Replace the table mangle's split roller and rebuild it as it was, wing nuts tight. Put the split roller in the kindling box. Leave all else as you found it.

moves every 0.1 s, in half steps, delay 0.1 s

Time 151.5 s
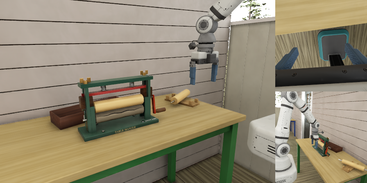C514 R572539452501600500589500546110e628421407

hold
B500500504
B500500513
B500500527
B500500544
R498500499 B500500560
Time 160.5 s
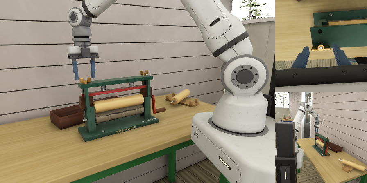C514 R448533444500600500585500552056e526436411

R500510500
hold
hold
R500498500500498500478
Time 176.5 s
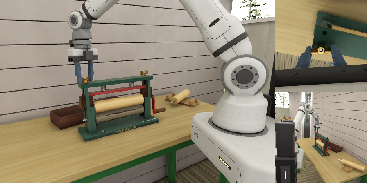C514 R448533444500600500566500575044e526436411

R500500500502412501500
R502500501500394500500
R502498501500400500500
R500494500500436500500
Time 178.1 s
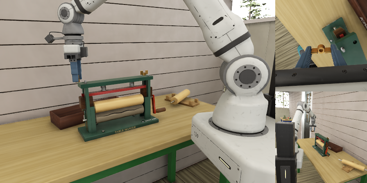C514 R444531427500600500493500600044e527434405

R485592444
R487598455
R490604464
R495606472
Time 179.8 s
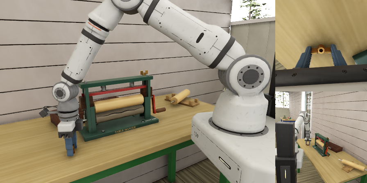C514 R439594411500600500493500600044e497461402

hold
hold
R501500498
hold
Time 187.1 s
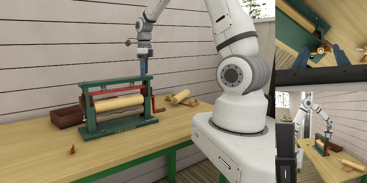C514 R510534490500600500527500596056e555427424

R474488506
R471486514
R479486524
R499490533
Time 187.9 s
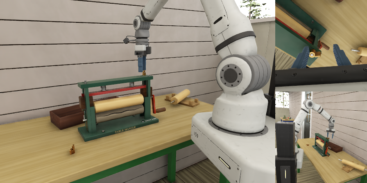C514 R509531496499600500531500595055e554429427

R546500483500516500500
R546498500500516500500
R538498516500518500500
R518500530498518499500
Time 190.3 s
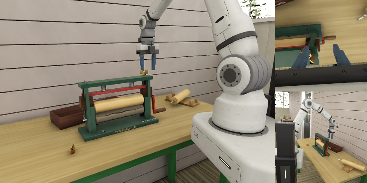C514 R514531498500600500588500548055e556428427

R503500453500518500500
R521500456499518502500
R534498465499516502500
R538498487500516500500
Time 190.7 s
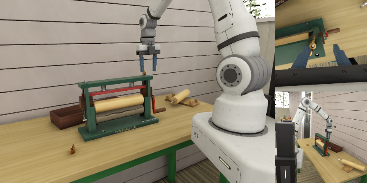C514 R517531489500600500594500534056e560425420

R536500508498516499500
R526500523498518499500
R514498536500518500500
R493498539500516500500
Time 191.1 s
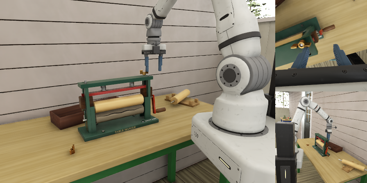C514 R522531491500600500597500524057e561425420

R477500533500516500500
R468500515500518500500
R466500493500518500500
R469498474500518500500
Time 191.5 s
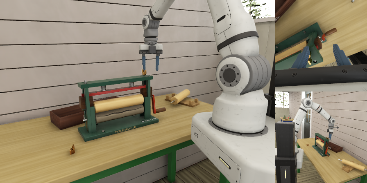C514 R518531496500600499599500511055e559427425

R474498463500516500500
R474500470500510500500
R471500485500500500500
R478500500500474500500
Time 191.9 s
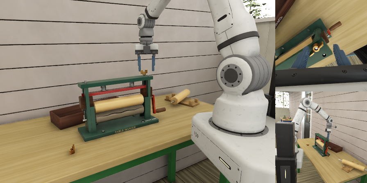C514 R511530490500600500600500503056e556426422

R492500502500450500500
R499498497500438500500
R501502498500438500500
R500512500500446500500
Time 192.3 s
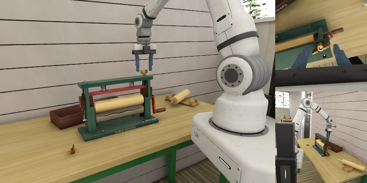C514 R510530490500600500593500537056e556427423

R500522500500460500500
R500518500500478500500
hold
hold
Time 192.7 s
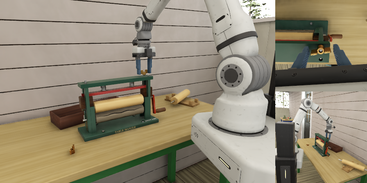C514 R510534490500600500581500559056e555427424

hold
R500498500500500500478
hold
R500500500
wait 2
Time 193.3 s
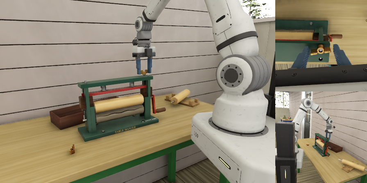C514 R510534490500600500581500559056e555427424

hold
hold
hold
hold
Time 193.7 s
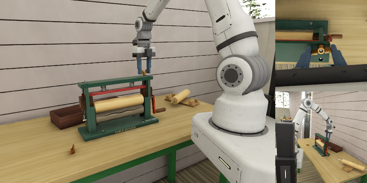C514 R510534490500600500581500559044e555427424

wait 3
R500500500500456500500
R500500500500414500500
R500498500500396500500
R500498500500394500500
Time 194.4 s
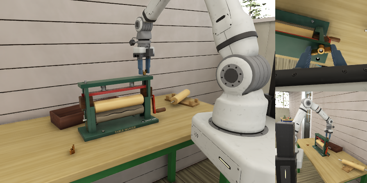C514 R510534490500600500551500586044e555427424

R500500500500394500500
R500500500500402500500
R500494500502438501500
R500490500502476501500
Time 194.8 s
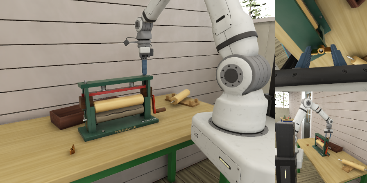C514 R510534490500600499487501599044e555427424

hold
hold
hold
R500486500
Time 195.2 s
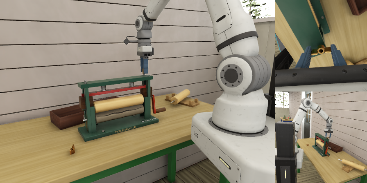C514 R510532490500600500477500597044e556427423

R503474502
R517466507
R536470515
R558492528
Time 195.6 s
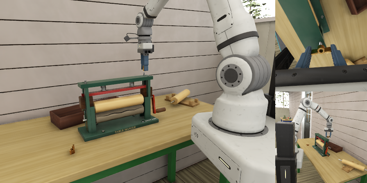C514 R511528491500600500477500597044e557426422

R576520538
R581544541
R578558539
R571570534
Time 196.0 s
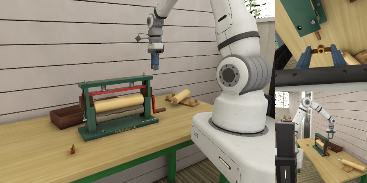C514 R526531498499600500477500597044e561426425

R563578531
R554584527501500498500
R549590524
R542594519
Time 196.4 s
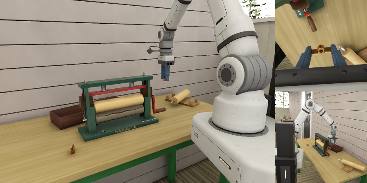C514 R541550505500600500477500597044e563432438

R535596517
R527598514
R522600510
R516600509
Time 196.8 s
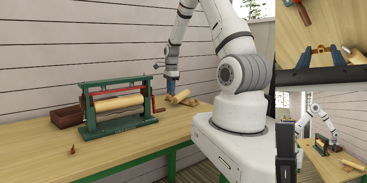C514 R547568508500600500477500597044e563439449

R511596505
R505578503
R502558501
R500538500
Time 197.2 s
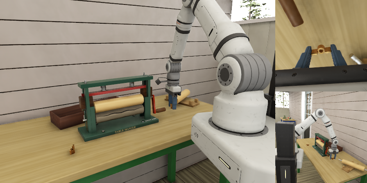C514 R550590509500600500477500597044e561452463

R500524500
R500510500
hold
hold
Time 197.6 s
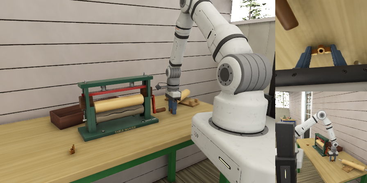C514 R550594509500600500477500597044e561454464

R498502499500500500512
hold
hold
hold
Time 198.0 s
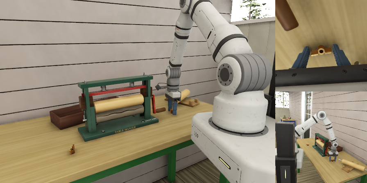C514 R550594509500600500477500597056e561454464

hold
hold
R500486500
R500468500
R501442498500498500500
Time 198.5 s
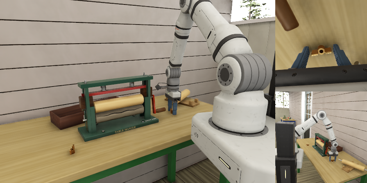C514 R550592509500600500477500597056e561452463

R498420496500496500500
R493404495500494500500
R486396493500494500500
R479396488498494499500
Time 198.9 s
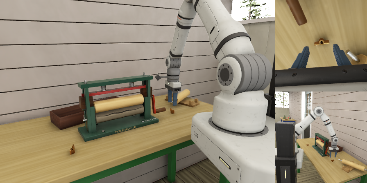C514 R549578509500600500474500597056e563444454

R472400484498492499500
R466404479500492500500
R459408474500492500517
R449412468500494500500
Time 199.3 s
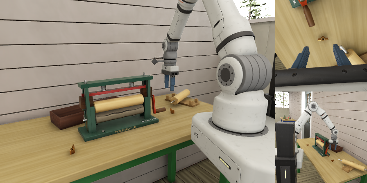C514 R544556506500600500469500595056e563433440

R442420465500494500500
R435428460499492502500
R430436457497492501500
R424444455498492499500
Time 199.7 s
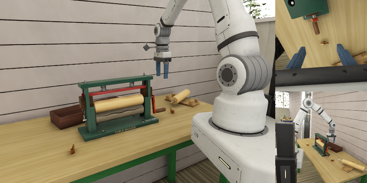C514 R530537497500600500464500593073e562426425

R418452453500494500500
R414462448499494502500
R412470447499492502500
R412480447499492502500
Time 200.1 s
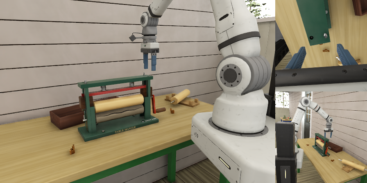C514 R514528488500600500460500592073e559425419

R411488446499492502500
R409496445499494502500
R411506446500494500500
R417518451500492500500
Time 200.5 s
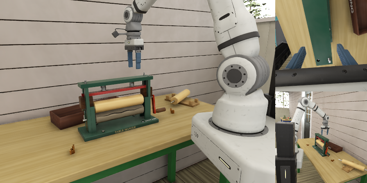C514 R495525477500600500455500589073e553425416

R427526457
R452528472499496502500
R474524485
R492514494499498502500
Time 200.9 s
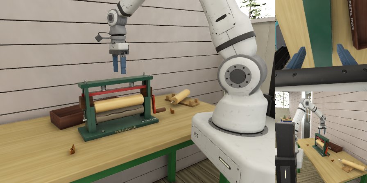C514 R479530468500600500451500587073e544428416

hold
hold
hold
R500514500
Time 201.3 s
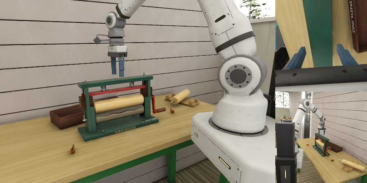C514 R479531467500600500450500587073e544428416

R500530500
R500538500
R500534500
R500520500
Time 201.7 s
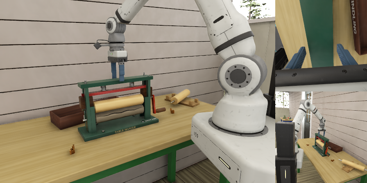C514 R479537467500600500450500587073e542429418

hold
hold
R500498500500500500474
hold
hold
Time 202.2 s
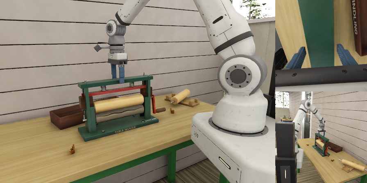C514 R479539467500600500450500587073e541430419

hold
hold
hold
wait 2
R500488500
